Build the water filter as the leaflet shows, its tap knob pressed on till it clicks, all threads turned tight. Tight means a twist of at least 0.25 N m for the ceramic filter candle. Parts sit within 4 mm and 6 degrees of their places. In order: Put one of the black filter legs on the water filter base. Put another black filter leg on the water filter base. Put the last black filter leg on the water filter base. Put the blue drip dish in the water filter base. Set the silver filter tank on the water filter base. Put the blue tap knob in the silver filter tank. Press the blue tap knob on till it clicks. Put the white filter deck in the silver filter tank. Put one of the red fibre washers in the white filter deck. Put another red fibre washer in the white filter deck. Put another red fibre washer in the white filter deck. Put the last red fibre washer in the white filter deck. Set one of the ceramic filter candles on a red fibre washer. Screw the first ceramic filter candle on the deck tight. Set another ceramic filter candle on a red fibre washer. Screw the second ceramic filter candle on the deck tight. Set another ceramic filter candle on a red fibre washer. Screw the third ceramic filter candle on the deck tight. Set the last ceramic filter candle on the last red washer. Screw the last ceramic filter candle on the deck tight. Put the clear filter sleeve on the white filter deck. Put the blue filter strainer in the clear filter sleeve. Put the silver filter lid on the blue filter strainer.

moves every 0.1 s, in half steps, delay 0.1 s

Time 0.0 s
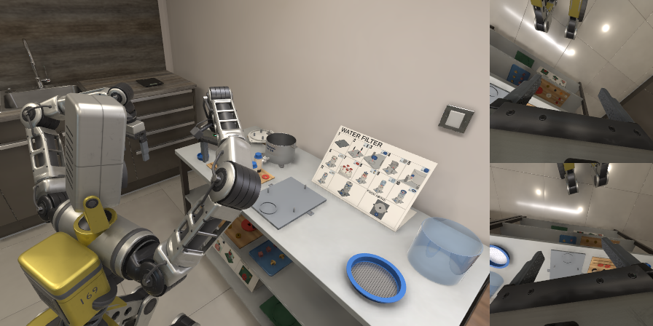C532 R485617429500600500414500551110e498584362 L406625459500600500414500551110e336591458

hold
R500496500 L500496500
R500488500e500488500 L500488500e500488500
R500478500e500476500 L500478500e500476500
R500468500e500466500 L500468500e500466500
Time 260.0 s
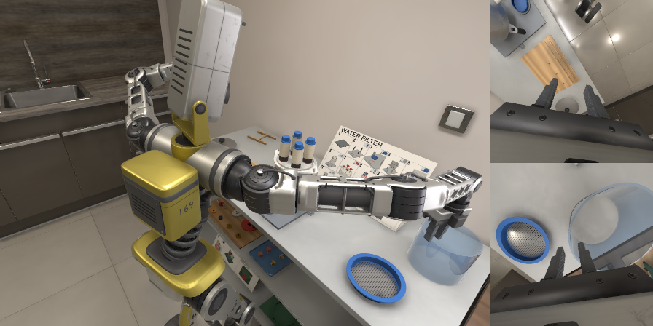C532 R650659398500600500597500526026e587593365 L471610520501600499401501514050e401575511

R501514494500484500500
R499524497500490500500
R499538497
R500540500
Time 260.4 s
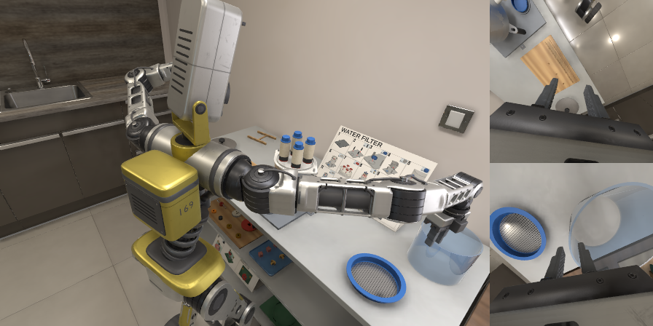C532 R650662396500600500593500536026e587594364 L471610520501600499401501514050e401575511

R502532501
R500518500
hold
hold
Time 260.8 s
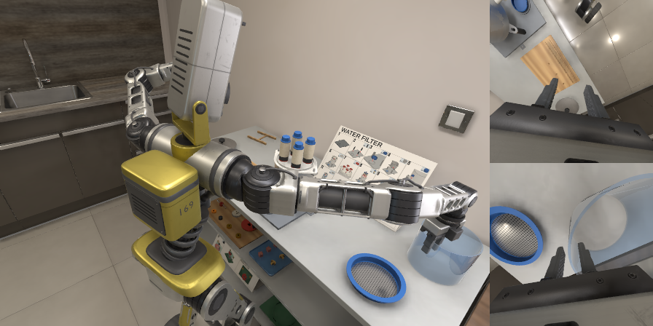C532 R650669396500600500593500536026e587597366 L471610520501600499401501514050e401575511

hold
R500500500500500500474
hold
hold
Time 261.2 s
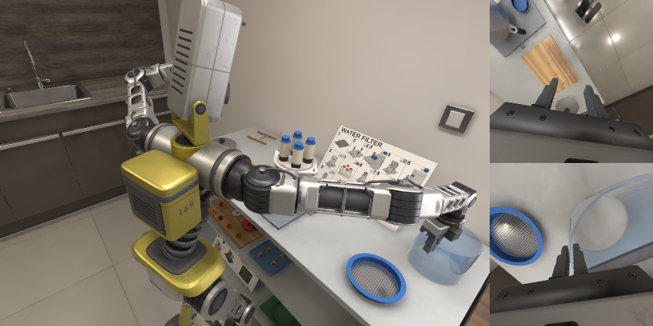C532 R650669396500600500593500536003e587597366 L471610520501600499401501514050e401575511

hold
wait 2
R500472500
R499442502500500500500
R494408506
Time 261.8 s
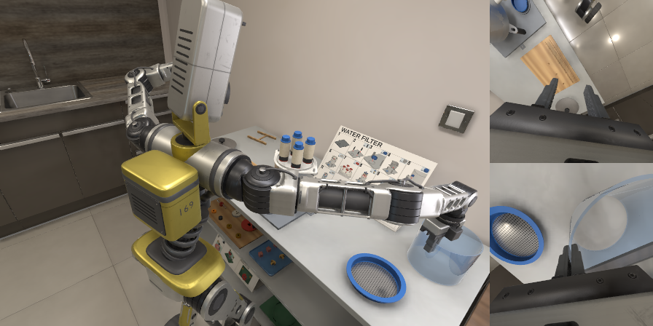C532 R650667396500600500593501536003e587596365 L471610520501600499401501514050e401575511

R487384511
R476374519501498498500e489454475
R465378526501496498500e490456481
R450386536501494498500
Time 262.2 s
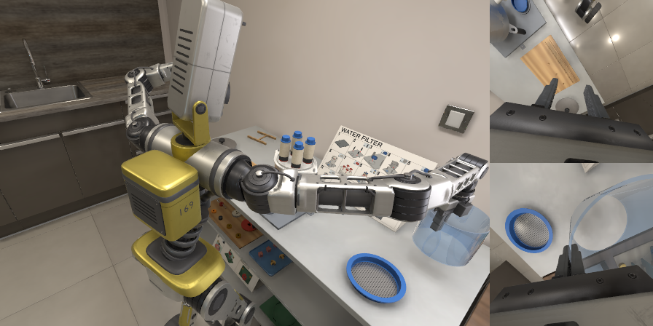C532 R648648398500600500593500536003e585588361 L471610520501600499401501514050e401575511

R438394546502492501500
R428406552502492501500
R419418560501494498500
R411428565501494498500
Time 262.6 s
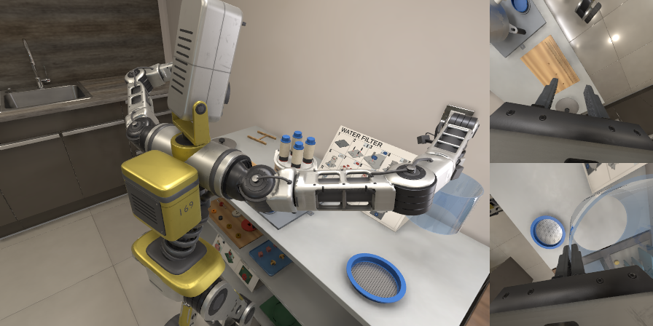C532 R634621408499600500591501541003e583581358 L471610520501600499401501514050e401575511

R407438569500492500500e493470512
R403448572500490500500e495466522
R402452574503492499500e494466527
R400452573503492499500e494464536
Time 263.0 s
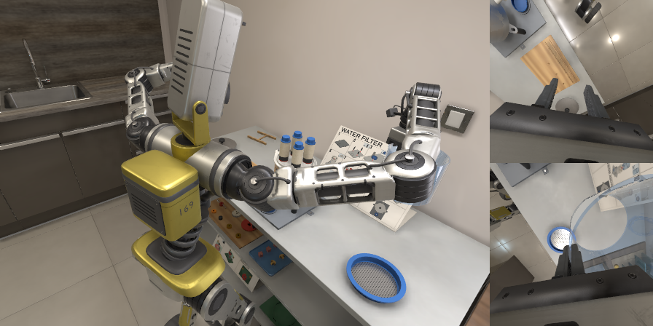C532 R614607422500600499589500546003e582575361 L471610520501600499401501514050e401575511

R400452573502492501500e492462544
R400452573502492501500e488458551
R400454573500492500500e484456558
R401452571501492498500e479454564
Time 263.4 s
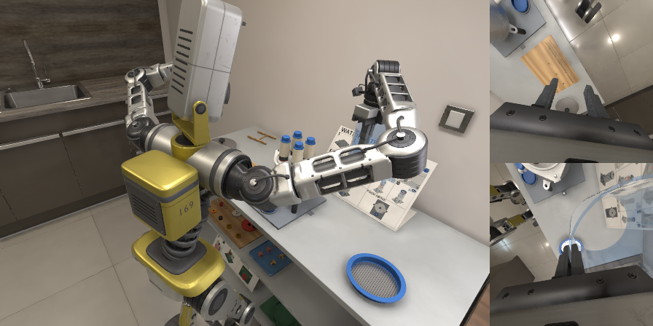C532 R592597438499600500586501551003e580566371 L471610520501600499401501514050e401575511

R403452572503492499500e473454565
R403452572503492499500e466456570
R403454572501492498500e458458575
R403454572501494498500e451460576
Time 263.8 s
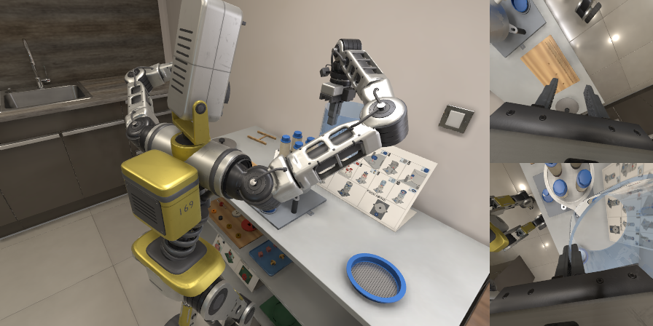C532 R570587454499600500582501557003e574556386 L471610520501600499401501514050e401575511

R404456570503494499500e444462576
R405464569e441470573
R415482563500496500500e445482566
R445526542
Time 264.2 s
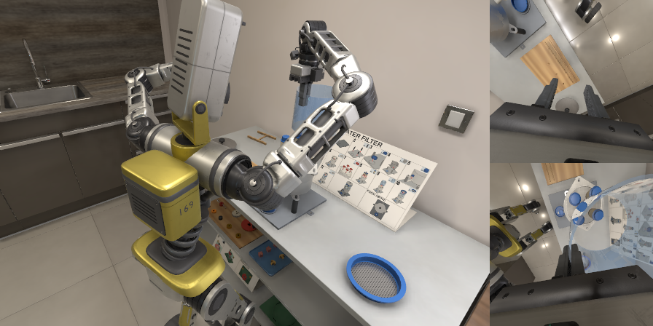C532 R548578470500600500580500560003e562548403 L471610520501600499401501514050e401575511

R472570521
R494602506503500499500
R502616501
R501612498e530532496
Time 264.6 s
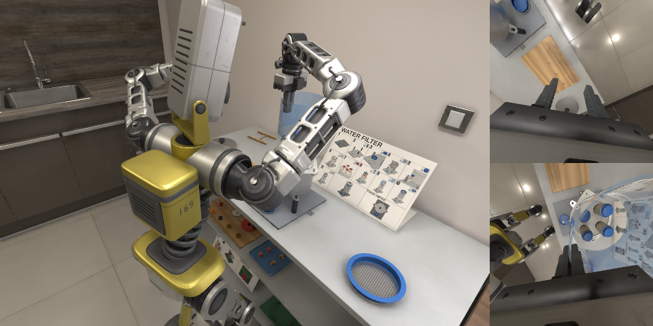C532 R540588476499600499579501561003e562551409 L471610520501600499401501514050e401575511

R500598500
R500568500
R500538500
R501514498
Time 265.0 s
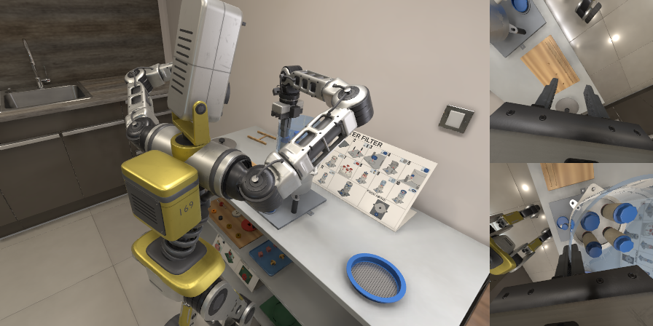C532 R540611476499600500579501561003e568558409 L471610520501600499401501514050e401575511

hold
R500498500
hold
R498498499502500497500
R493502496507500492500
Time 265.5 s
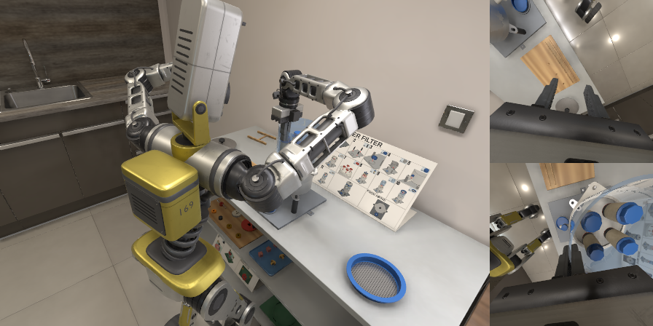C532 R540615476499600500579501561003e568559409 L471610520501600499401501514050e401575511

R486508492509500487500
R490510492
R498510499
R503510502
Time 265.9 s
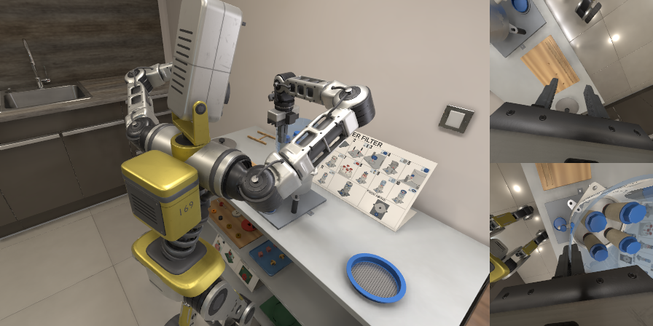C532 R538617474505600504579493561003e568558408 L471610520501600499401501514050e401575511

R505508503
R507504504500502500500
R506502506498502503500
R506500506497500505500
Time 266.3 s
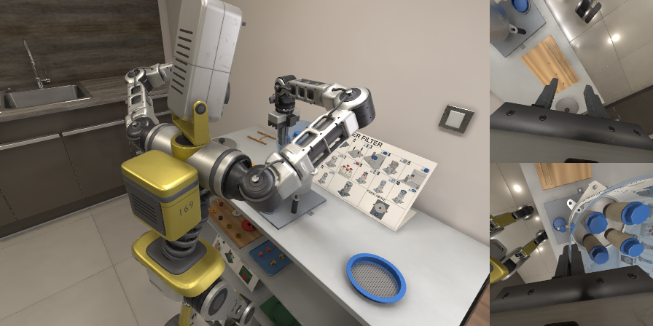C532 R539619475504600503579494561003e569559409 L471610520501600499401501514050e401575511

R504500505497500505500
R503500504499500502500
hold
hold
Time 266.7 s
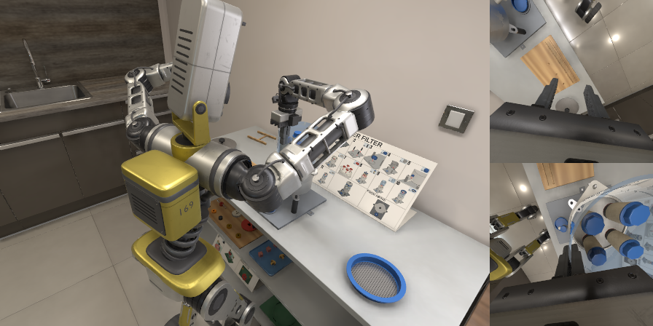C532 R540619476500600500580500561003e569560410 L471610520501600499401501514050e401575511

hold
R500502500500500500533
hold
hold
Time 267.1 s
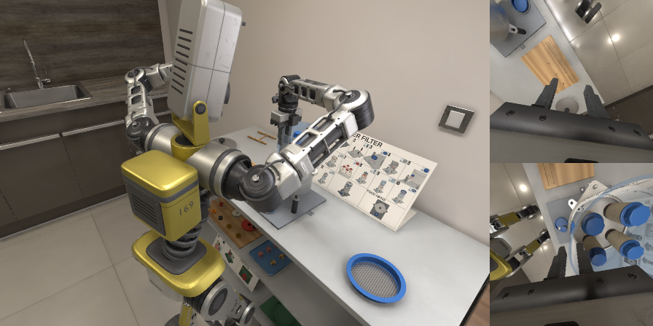C532 R540619476500600500580500561034e569561410 L471610520501600499401501514050e401575511

hold
R502486501
R502462501
R501436498
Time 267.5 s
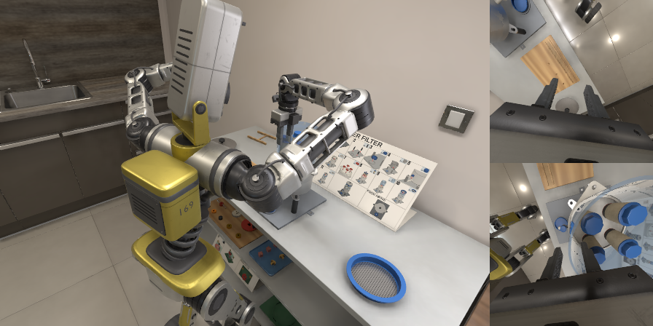C532 R540617476500600500580499561036e569560410 L471610520501600499401501514050e401575511

R500416496e481466489
R510426478
R526460446
R544498417
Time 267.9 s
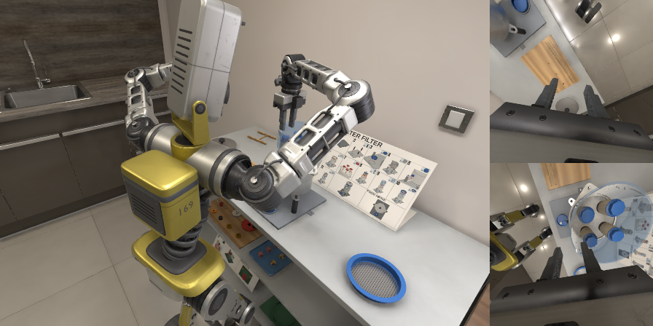C532 R542601472501600501579499561036e566554406 L470610520501600499401501514050e401575511

R553526399
R557540392e547534391
R559546393e540542387
R563548398500502500500e531554389
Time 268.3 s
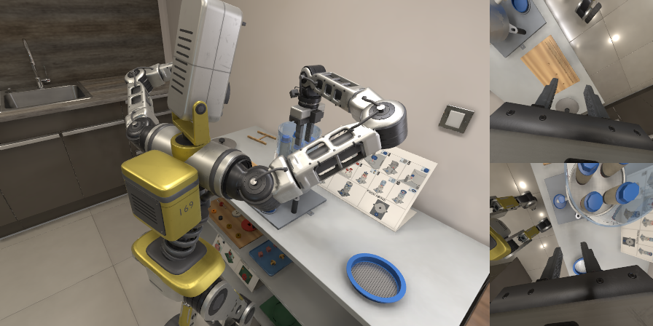C532 R552606453500600501580499561036e576559385 L471610520501600499401501514050e401575511

R567548400e522566391
R572548403e511572394
R579546407
R586546415498502499500
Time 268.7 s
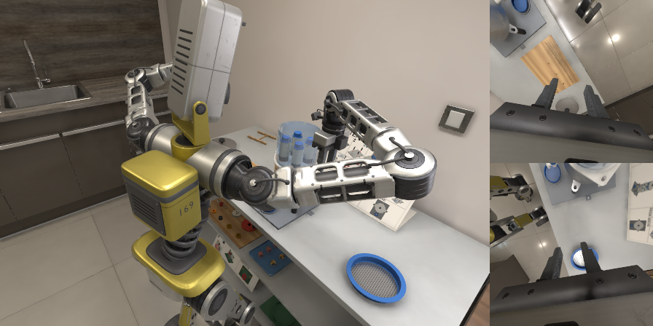C532 R569618428500600502580499560036e581573360 L471610520501600499401501514050e401575511

R593548423
R601550433
R609550444
R610554454498502499500
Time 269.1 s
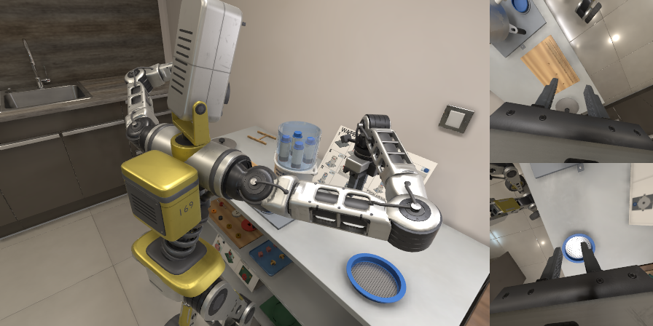C532 R587627413500600501581499559036e579590343 L471610520501600499401501514050e401575511

R607564459
R601576462498502499500
R592588466
R577602472
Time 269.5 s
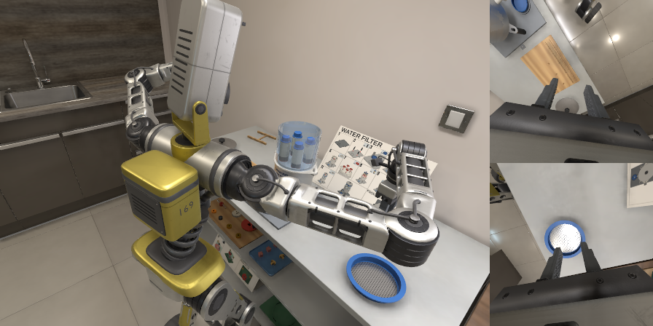C532 R612644403499600501581500558036e577595340 L471610520501600499401501514050e401575511

R563612478
R548618483
R533620491
R520604497
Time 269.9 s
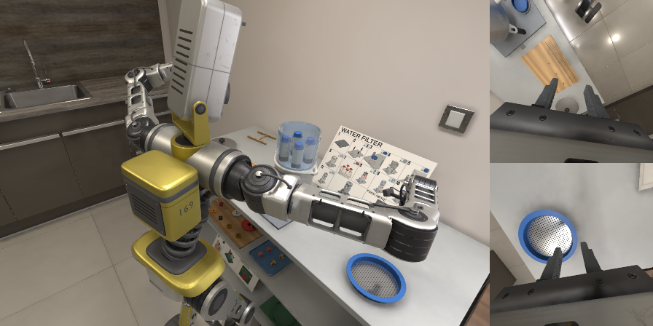C532 R624669398499600500581500558036e579596343 L471610520501600499401501514050e401575511

R510578499
R504546500
R502518501
hold
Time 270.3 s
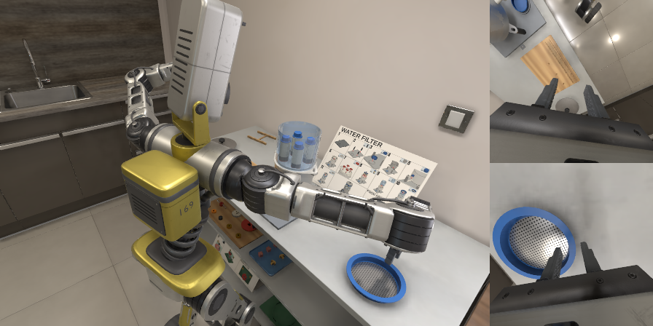C532 R626683398500600500581500558036e582598348 L471610520501600499401501514050e401575511

hold
hold
R500510500
R499522502500502500500
R499532502
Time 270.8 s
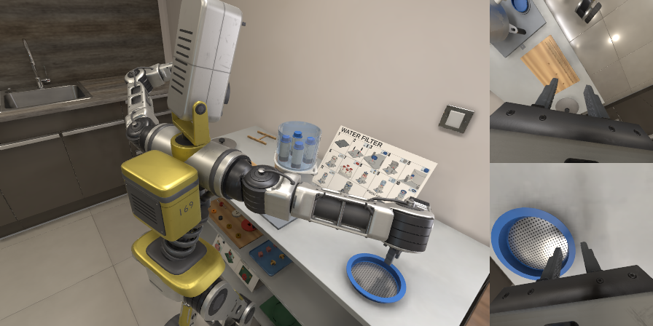C532 R626684398500600500581500558036e582598349 L471610520501600499401501514050e401575511

R500534500
R500532500
R500526500
R498514499
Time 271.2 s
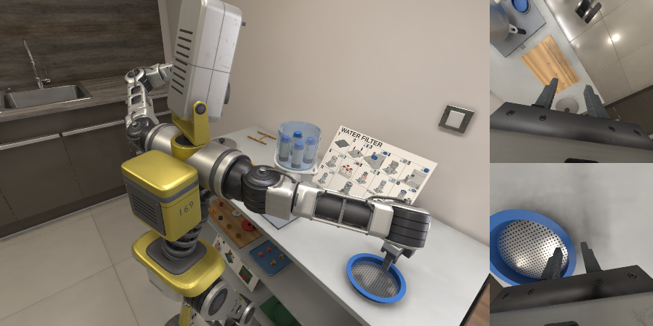C532 R626691398500600500582500557036e583599352 L471610520501600499401501514050e401575511

hold
hold
hold
R500500500500500500464
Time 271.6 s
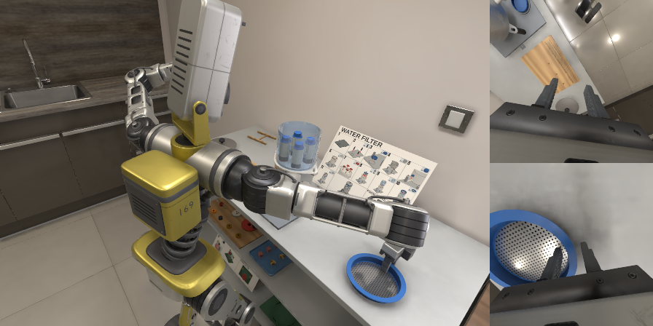C532 R625693398500600500582500557036e584600353 L471610520501600499401501514050e401575511

hold
hold
hold
R502496501
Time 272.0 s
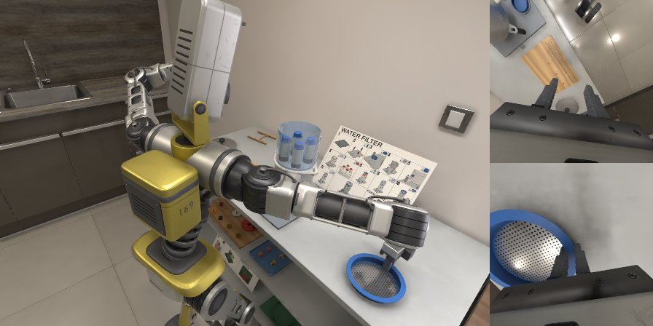C532 R625693398500600500582500557013e584600353 L471610520501600499401501514050e401575511

R502474501
R499444502
R496412507
R494390510499502502500
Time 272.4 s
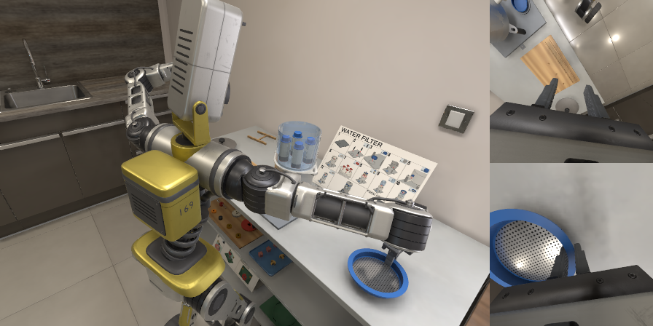C532 R625685398500600501582499557013e583599350 L471610520501600499401501514050e401575511

R492380514499510502500
R492376518498520499500
R489378524498524499500
R484380530499528502500
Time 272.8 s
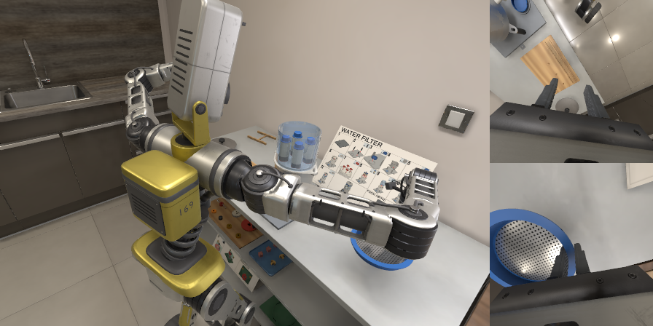C532 R624658402501600500587499549013e580596344 L471610520501600499401501514050e401575511

R478382540499532502500
R472386546500534500500
R466392554500536500500e511458538
R462396561499538502500
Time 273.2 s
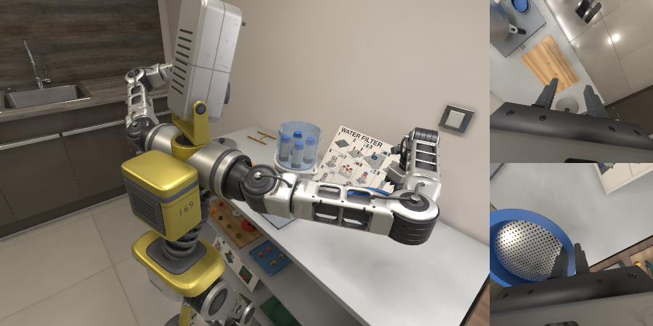C532 R619635409501600500596499529013e582591348 L471610520501600499401501514050e401575511

R455404569499540502500
R448414574500542500500
R441424582500542500500
R437434589502542501500
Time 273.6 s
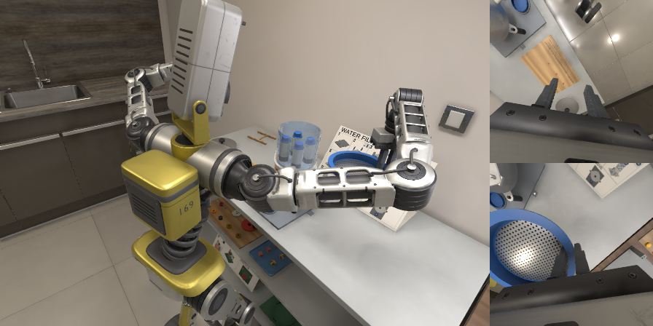C532 R608611426501600500600499494013e584580360 L471610520501600499401501514050e401575511

R434448594502540501500e492450576
R431458596502540501500e486450579
R428468597500538500500e481458583
R427478599500534500500e477466588
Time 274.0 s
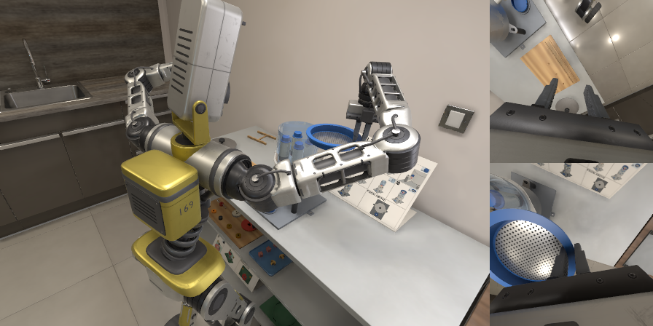C532 R593600447500600500593500464013e582569378 L471610520501600499401501514050e401575511

R428488602502530501500e471472589
R430496601502528501500
R441518586500522500500
R455536569502514501500
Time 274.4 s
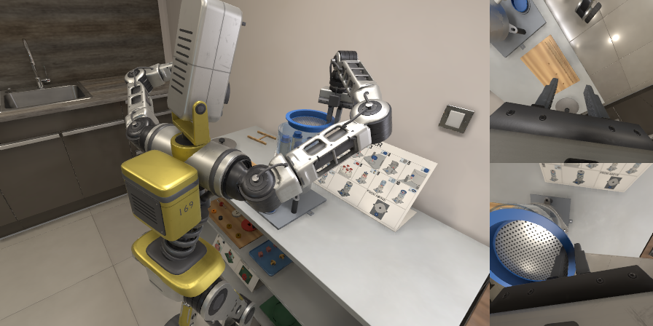C532 R579598467500600500584500446013e576563398 L471610520501600499401501514050e401575511

R477538538502508501500
R494530510
R500518500
hold
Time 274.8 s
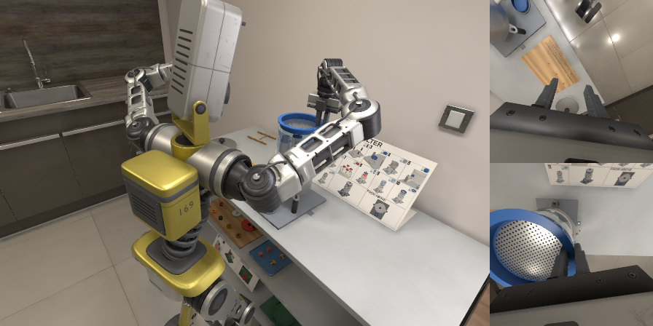C532 R572606477500600500580500440013e574565406 L471610520501600499401501514050e401575511

hold
hold
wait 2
R499502497506500506500
R497506496510500510500
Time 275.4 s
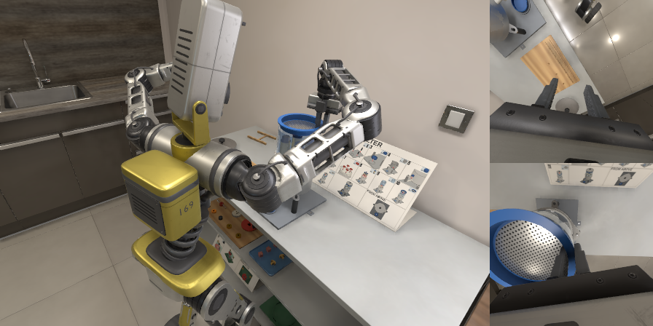C532 R572606477500600500580500440013e574565406 L471610520501600499401501514050e401575511

R500512496507500508500
R501514498
R501514498501500503500
R504510497
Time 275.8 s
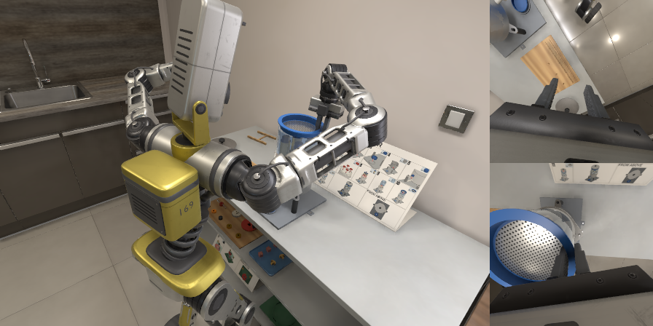C532 R572609476495600505580507440013e576567403 L471610520501600499401501514050e401575511

R503510499499500497500
R499514502497500494500
R497518501495500493500
R497518501496498495500
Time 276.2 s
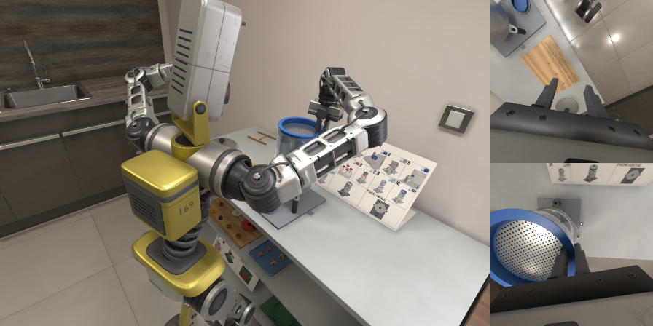C532 R573612476498600503580503440013e577568403 L471610520501600499401501514050e401575511

hold
R500504500500500500500
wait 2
R500504500500500500519 L500500500500500500506
hold
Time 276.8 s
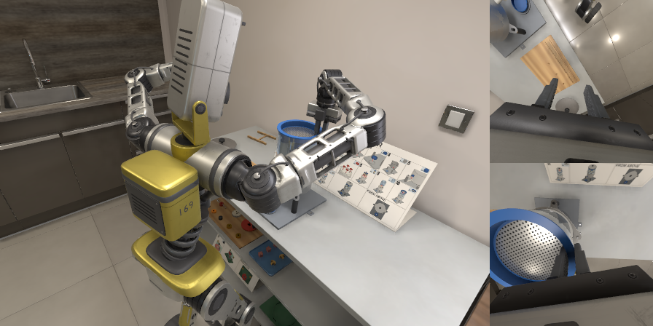C532 R572613476500600502580501440013e577568404 L471610520501600499401501514050e401575511

hold
hold
R500488500 L489500508500492500500
R500468500 L469502519497478501500
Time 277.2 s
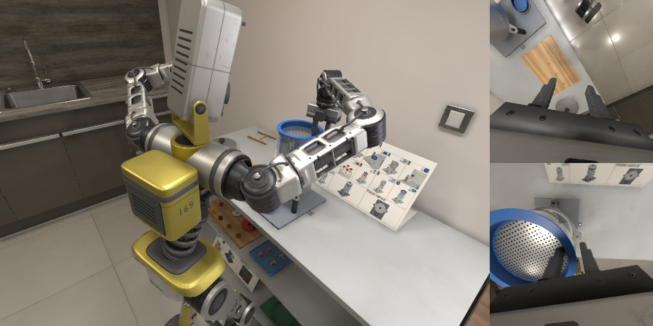C532 R572614476500600501580501440032e577569404 L470610520501600499401501514056e401575511

R499448493 L444504535494458499500
R500436479 L424504547492434498500
R499448452 L415502551491418500500
R500476418498502499500e518488426 L417502550490414497500
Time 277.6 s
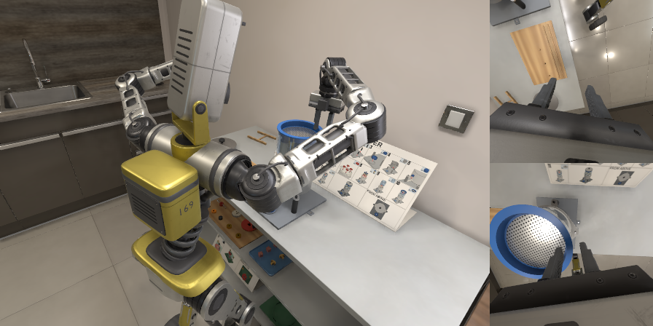C532 R572602472500600502580501440032e575565402 L457610528503600495403502474056e393579509

R502502394e526502403 L423504549491412495500
R501514386497500501500e526518395 L425504550491410495500
R500530402 L424504551494410494500
R499552431497500501500 L423508553495410493500
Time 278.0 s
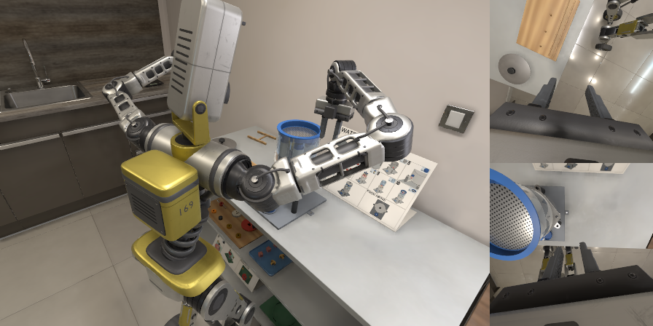C532 R572602452500600501580501440032e580565383 L441611538510599492435501424056e382585504

R499548461 L424524554498412492500
R500520484 L428550552499414490500
L441570540500430491500
L463578525500458496500
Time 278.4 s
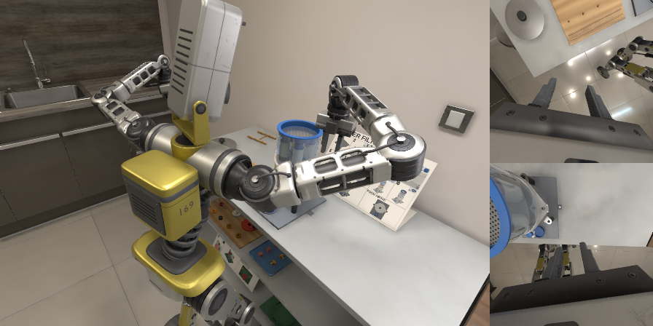C532 R572610442500600500580500440032e583571373 L425617550521598500498500400056e373592498

L484562512501482498500
L495530504502494501500
L500508500
hold
